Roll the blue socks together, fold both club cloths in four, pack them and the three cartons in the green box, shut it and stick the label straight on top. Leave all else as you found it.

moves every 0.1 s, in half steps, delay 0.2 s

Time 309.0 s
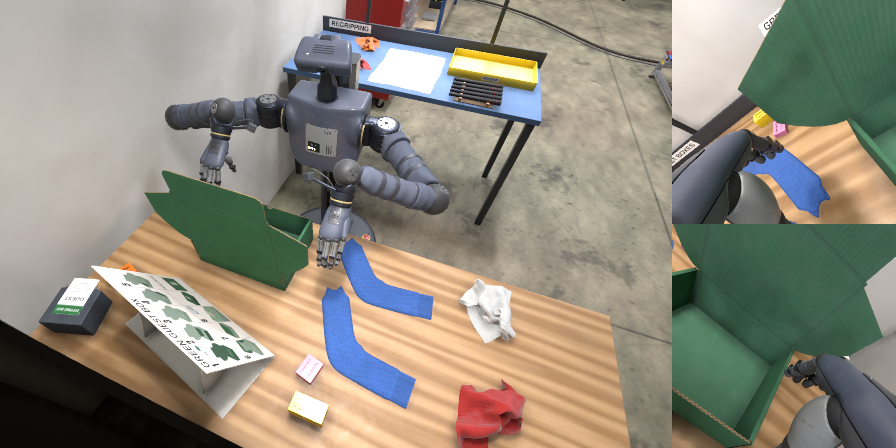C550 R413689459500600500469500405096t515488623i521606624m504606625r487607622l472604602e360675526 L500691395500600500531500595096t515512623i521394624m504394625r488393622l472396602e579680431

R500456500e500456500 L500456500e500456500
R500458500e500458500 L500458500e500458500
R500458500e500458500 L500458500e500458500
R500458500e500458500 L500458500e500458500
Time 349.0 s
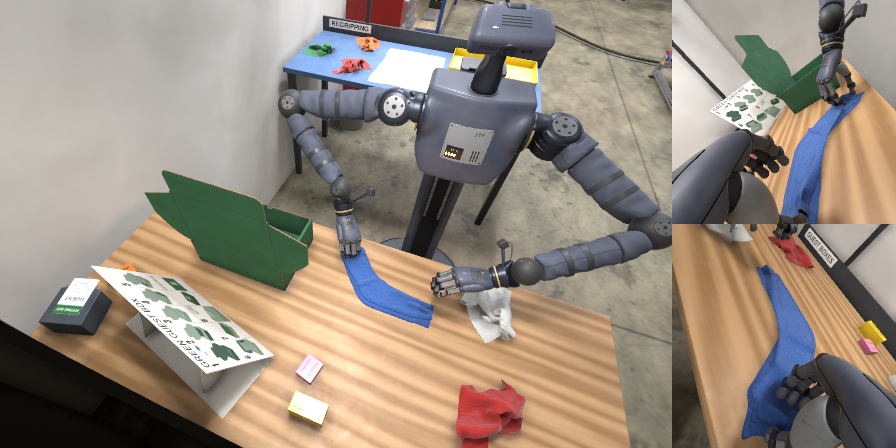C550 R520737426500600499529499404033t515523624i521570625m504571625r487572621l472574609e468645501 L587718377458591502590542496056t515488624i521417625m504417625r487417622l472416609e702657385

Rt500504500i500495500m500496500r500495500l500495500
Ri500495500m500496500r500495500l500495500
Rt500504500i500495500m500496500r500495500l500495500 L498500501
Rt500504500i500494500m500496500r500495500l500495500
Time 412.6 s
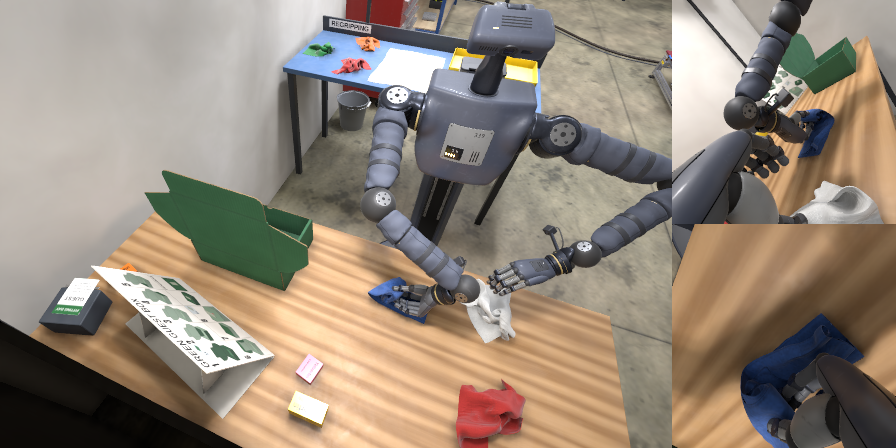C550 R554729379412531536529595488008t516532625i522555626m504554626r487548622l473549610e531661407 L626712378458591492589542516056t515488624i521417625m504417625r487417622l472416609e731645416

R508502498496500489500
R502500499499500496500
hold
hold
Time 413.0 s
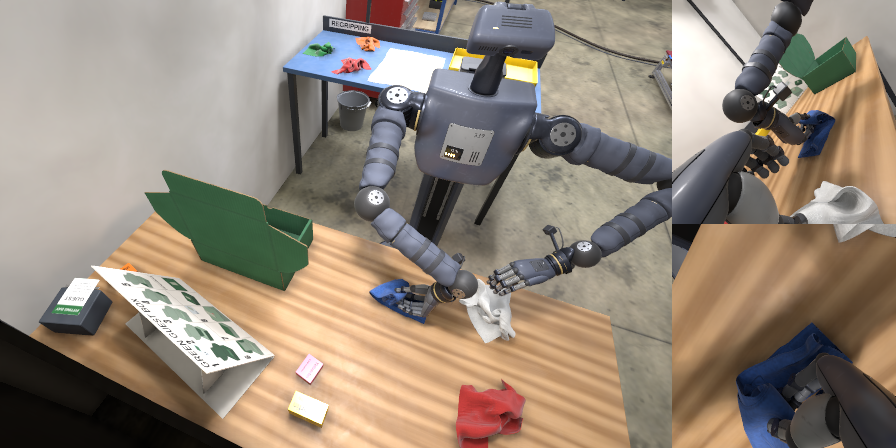C550 R556730378415541534538591485007t515532625i522555626m504554626r487548622l473549610e528661408 L626712378458591492589542516056t515488624i521417625m504417625r487417622l472416609e731645416

hold
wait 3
R502498499498500492500
R504498499493500483500t499502499i500501500m500503500r500504501l498504501
R504496499492500482500t499491500i500513501m500513501r499518502l496516502
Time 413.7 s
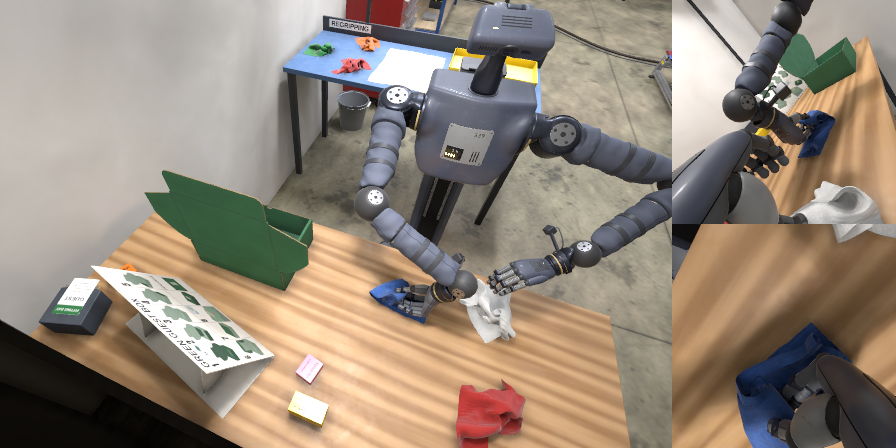C550 R556730378415541534538591485007t515532625i522555626m504554626r487548622l473549610e527661408 L626712378458591492589542516056t515488624i521417625m504417625r487417622l472416609e731645416

R502496499492500482500t500482499i500525500m500524500r498531501l498528501
R502498499492500482500t500480499i499520499m500525499r499529499l501529499
R504498501494500481500i499516498r502518498l502518499
R504498501494500481500r502508498l502510498
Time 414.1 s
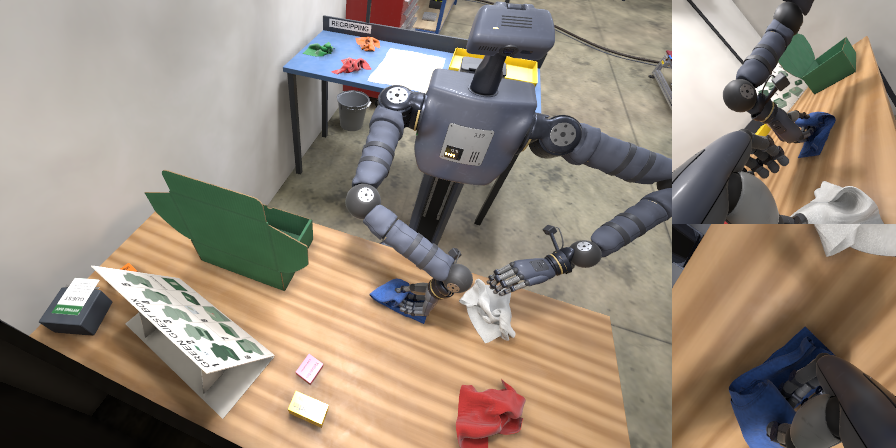C550 R557730378422555531551584479035t515521625i522572627m504571626r486570624l469569612e520661410 L626712378458591492589542516056t515488624i521417625m504417625r487417622l472416609e731645416

R502498499492500482500t500498500l502505499
R502498499492500482500i500501500r500502500
R502498499494500481500
R502498499494500481500
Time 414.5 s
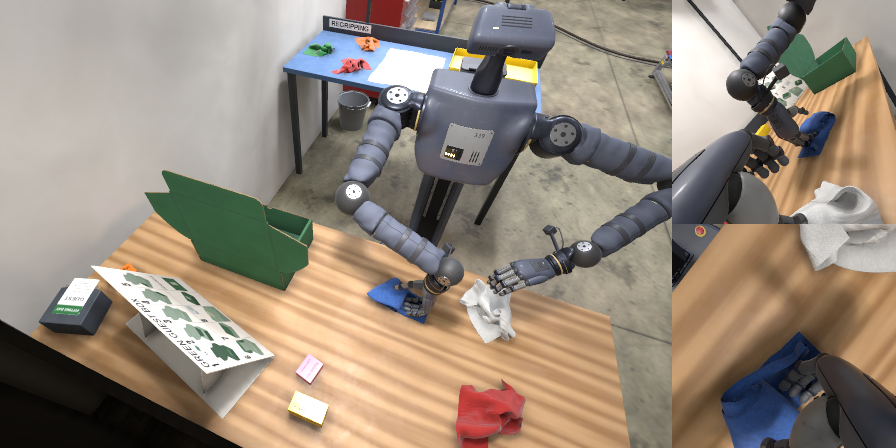C550 R558730377431567527562574475056t515511624i521583625m504582625r487582621l472584609e513661413 L626712378458591492589542516056t515488624i521417625m504417625r487417622l472416609e731645416

R502496499492500482500
R502498499492500482500
R502498499492500482500
R503498501494502481500
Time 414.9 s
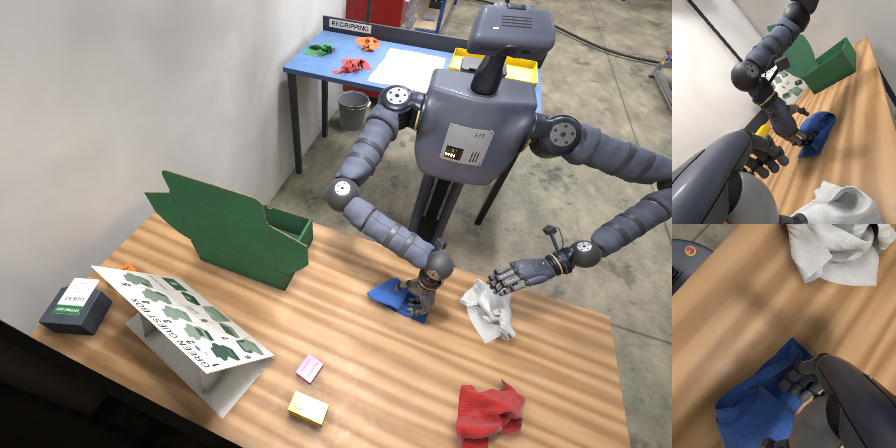C550 R559729377441578523572563471056t515511624i521582625m504583625r487583622l473585609e507663418 L626712378458591492589542516056t515488624i521417625m504417625r487417622l472416609e731645416

R502498499494502481500
R502500499492500482500
R503500501493500483500
R501500502496500489500
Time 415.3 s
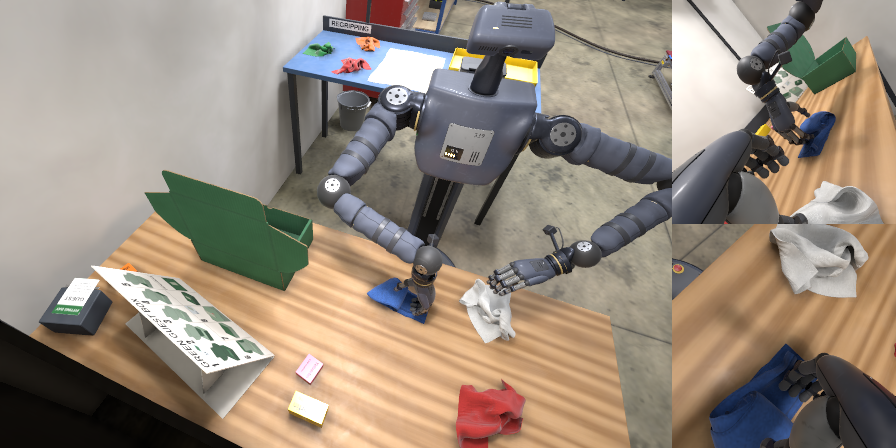C550 R560729377452585520579552468056t515511624i521582625m504583625r487583622l473585609e502664421 L626712378458591492589542516056t515488624i521417625m504417625r487417622l472416609e731645416

R500498500
hold
hold
R496496501498502494500t500495500i500505500m500505500r500505500l500504500
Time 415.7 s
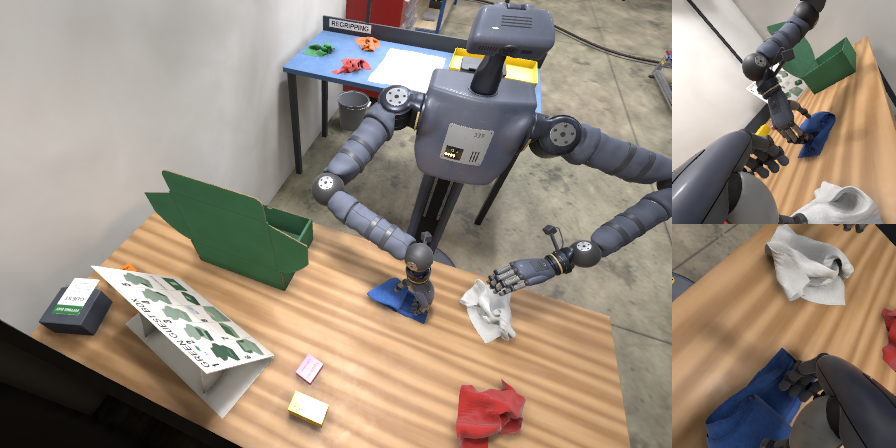C550 R561729377459590516583544466056t515511624i521582625m504583625r487583622l473585609e499665424 L626712378458591492589542516056t515488624i521417625m504417625r487417622l472416609e731645416

R492492501494504487500
R484488503491504480500
R480486504489506474500l500501500
R480486502487508473500
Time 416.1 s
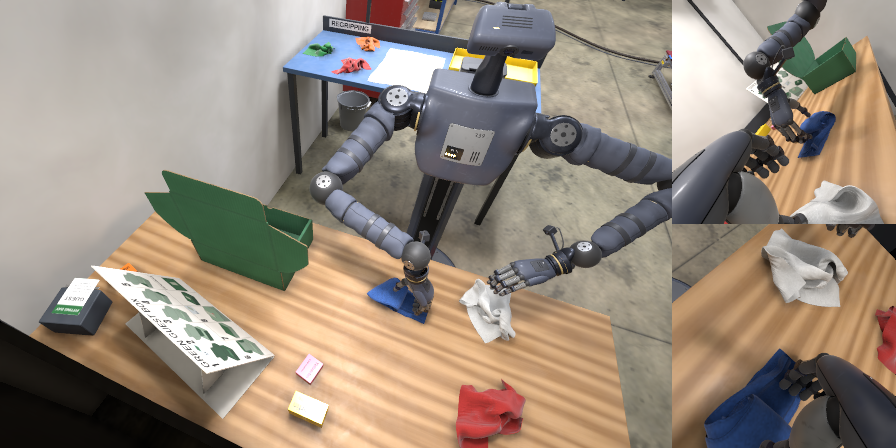C550 R560728376466593514585537464064t515507625i521587625m504587625r487587622l473589609e494666429 L626712378458591492589542516056t515488624i521417625m504417625r487417622l472416609e731645416

R480488504486506471500
R483492506486504471500
R485496507486502471500
R485500507486500471500
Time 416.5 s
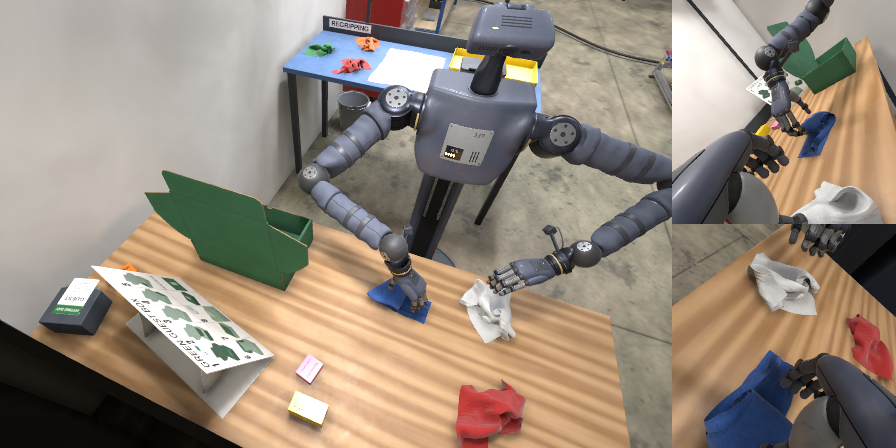C550 R557726377484599507589517458066t515506624i521587625m504588625r487588622l473589609e487667438 L626712378458591492589542516056t515488624i521417625m504417625r487417622l472416609e731645416

R485502507486500471500
R487502506487500473500
R487504506487500473500
R489510506486500471500
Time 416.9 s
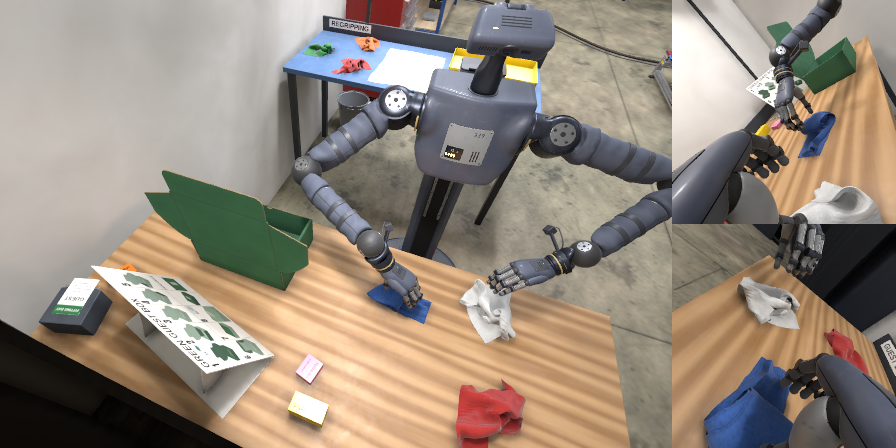C550 R554725378509599495589490457066t515506624i521587625m504588625r487588622l473589609e481671453 L626712378458591492589542516056t515488624i521417625m504417625r487417622l472416609e731645416

R493514504486500471500
R495518504486500471500
R496518501487500473500
R496514501489500478500e512528525
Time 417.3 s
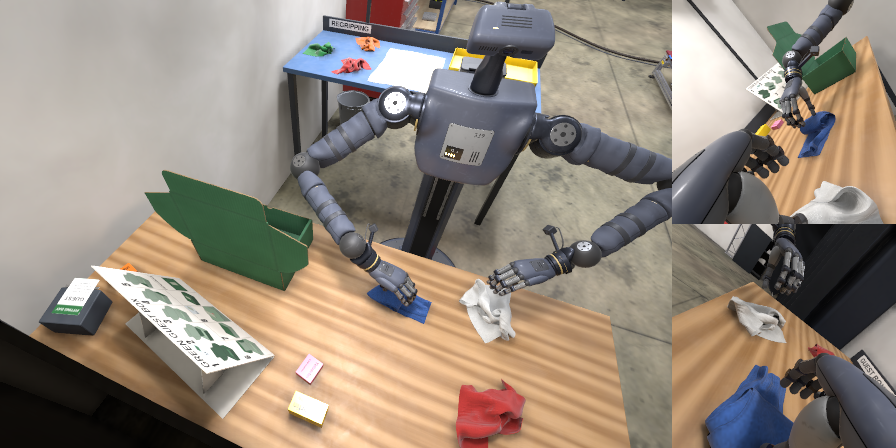C550 R553727379531594485585466459066t515506624i521587625m504588625r487588622l473589609e481678463 L626712378458591492589542516056t515488624i521417625m504417625r487417622l472416609e731645416

R498510501491500484500
R498506501495500491500
hold
hold
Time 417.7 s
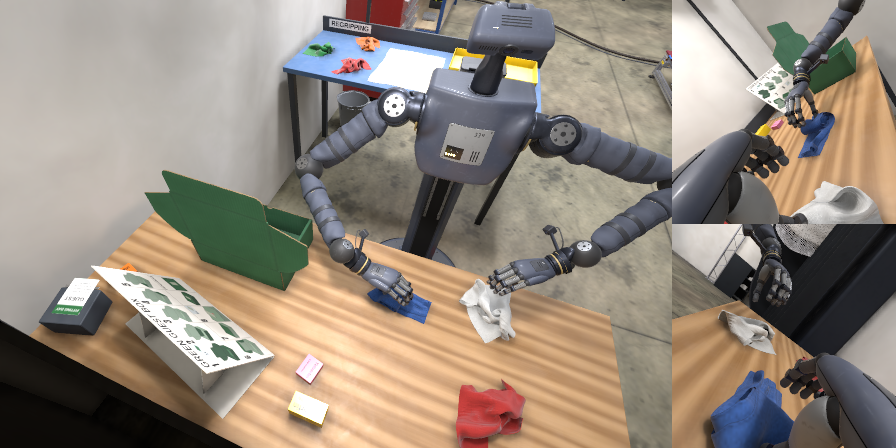C550 R553730379545587478578450462066t515506624i521587625m504588625r487588622l473589609e483683467 L626712378458591492589542516056t515488624i521417625m504417625r487417622l472416609e731645416

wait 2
Rt500499500
R502504499t500508500i500492500m500492500r500492500l500493500
R502506499501500504500t500512500i500488500m500488500r500488500l500490500
R502508499502500506500i500488500m500488500r500488500l500490500
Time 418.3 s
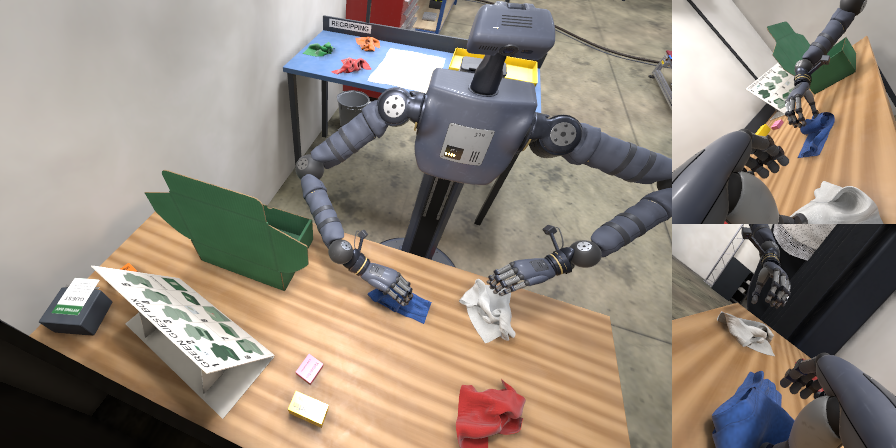C550 R553730379545587478578450462063t515508624i521586625m504586625r487587622l473588610e483683467 L626712378458591492589542516056t515488624i521417625m504417625r487417622l472416609e731645416

R502506499501500504500t500510500i500488500m500488500r500488500l500490499
R502506499503500503500t500509500i500488500m500488500r500488500l500489500
R502506499504500505500t500509500i500488500m500488500r500488500l500489500
R502506499502500506500t500510500i500487500m500488500r500488500l500488500
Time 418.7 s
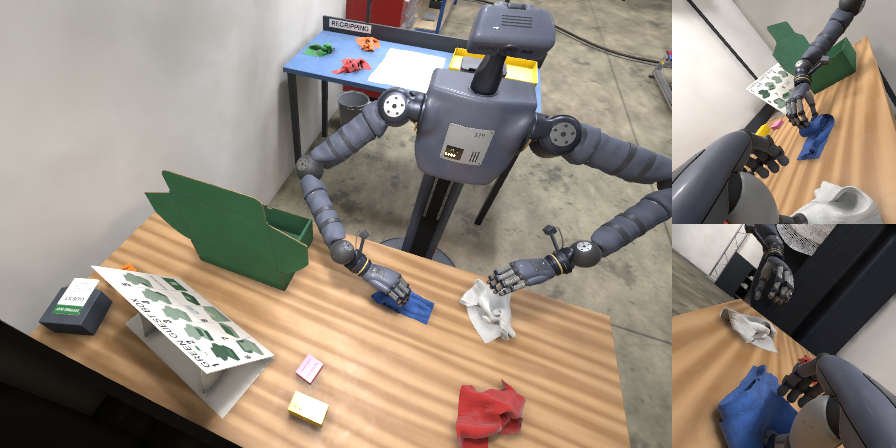C550 R553731379541589480580454461033t515522624i521570626m504570625r487571622l473573609e483682466 L626712378458591492589542516056t515488624i521417625m504417625r487417622l472416609e731645416

R504506499501500504500t500510500i500494500m500495500r500495500l500492500
R502506499501500504500t500509500i500495500m500495500r500495500
R501506497502500506500t501506498i500495498m501497499r500493500l500492500
Rt502519493i500486496m501492498r500491500l500492500
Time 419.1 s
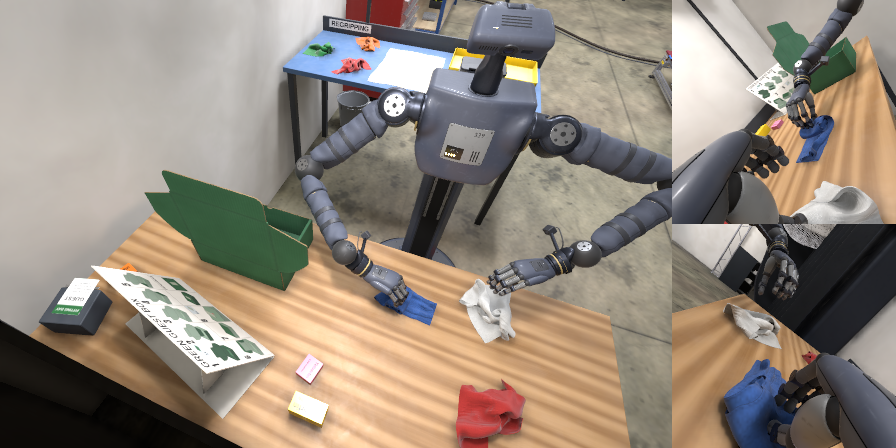C550 R553733379538591481581458460013t515532625i521560626m504561625r487561622l473562609e483682464 L626712378458591492589542516056t515488624i521417625m504417625r487417622l472416609e731645416

R502504499t503527488i499481493m501489496r500492500l500492500
R501506502499500498500t502522491i499485495m500492497
Rt502517493i499487495
R498504501499500498500t502514495i499489496m500495498r500498499l500498500
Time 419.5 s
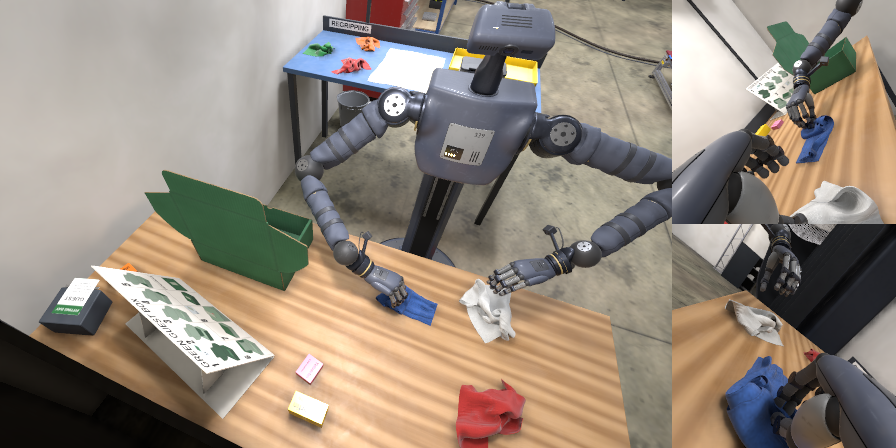C550 R553734378537591482582459460001t515539623i521555625m504555625r487552622l472553609e483682464 L626712378458591492589542516056t515488624i521417625m504417625r487417622l472416609e731645416

Rt501510497i499491497m500496499
R500506500499500498500t501507498i499493498r500498500l500498500
Rt501504499i500493498m500497499
R498506501499500498500t501503500i500494499m500497500r501498500l500498500
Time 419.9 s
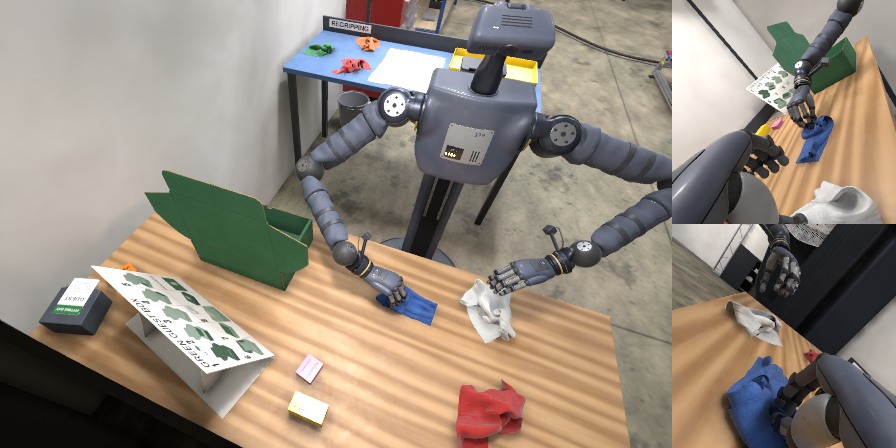C550 R553734378538590481581457461002t515538623i521555626m504555625r487550622l472551609e483682464 L626712378458591492589542516056t515488624i521417625m504417625r487417622l472416609e731645416

Rt500501500i500495499m500498500
Rt500501500
Rm501497499r500498500
R499508503
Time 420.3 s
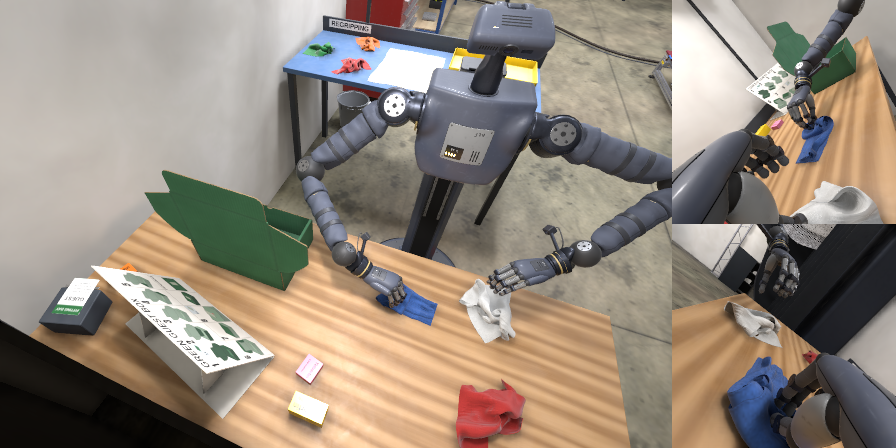C550 R553734378539590481581456461002t515537624i521555626m504554626r487548622l472549609e484683465 L626712378458591492589542516056t515488624i521417625m504417625r487417622l472416609e731645416

Rt500501500m500498499
R498506501t500500501i500496499
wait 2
Ri499495499m500497500
hold
Ri499494498
Rt500501500i500494498m501496499
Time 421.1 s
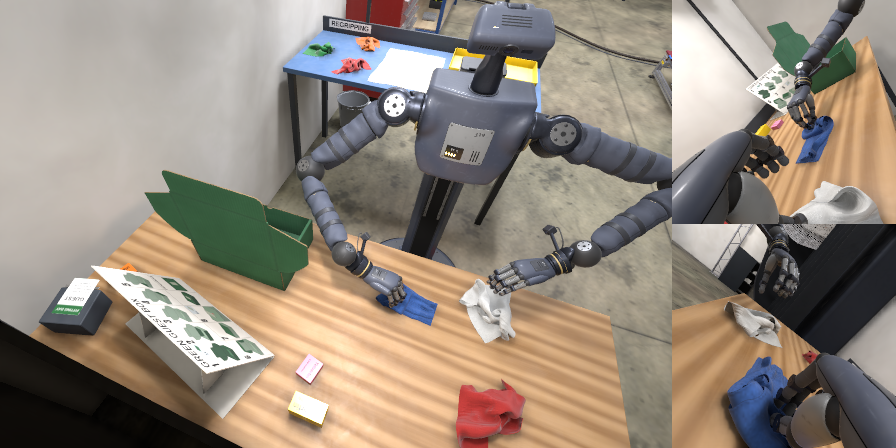C550 R553734378539590481581456461002t515538624i521555627m503554626r487548622l472549609e483683465 L626712378458591492589542516056t515488624i521417625m504417625r487417622l472416609e731645416

hold
hold
R500502500504500505500
R502496499508500512500
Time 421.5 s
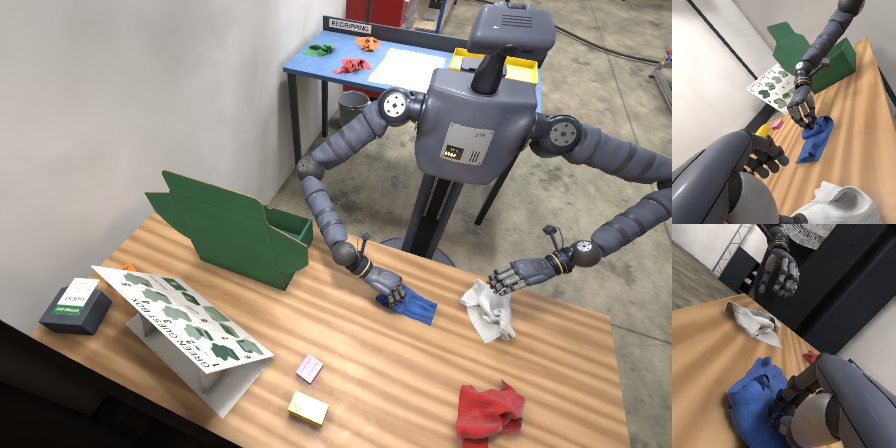C550 R553734378539590481581456461001t515538625i522555627m504553627r487547622l472549609e483683465 L626712378458591492589542516056t515488624i521417625m504417625r487417622l472416609e731645416

R502488499511500522500
R502480499513500527500e481450462
R502476499514500529500t500503499
R502476499514500531500
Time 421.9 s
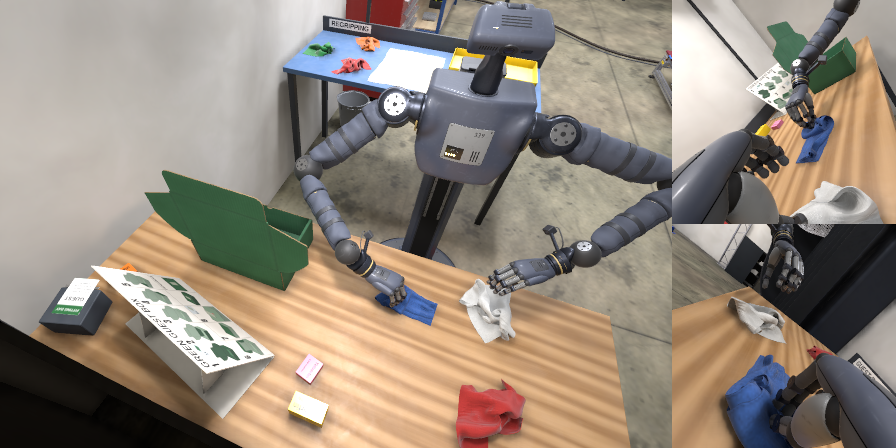C550 R553732379528595486585469458002t515536625i522553626m504552626r488547622l472549609e481676459 L626712378458591492589542516056t515488624i521417625m504417625r487417622l472416609e731645416

R504480499516500531500
R504486499516500529500
R502490499514500529500
R502490499514500529500i500496499
